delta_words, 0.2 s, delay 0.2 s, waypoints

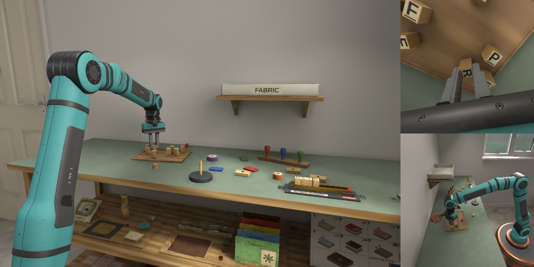R -241 324 1273, 0 100 0, -87 0 -50, 19. Base. Camera 1163, 0 20 98, 100 1 0

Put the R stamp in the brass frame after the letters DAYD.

R right 10 up 40 tipaway 0 close 19 B500499500
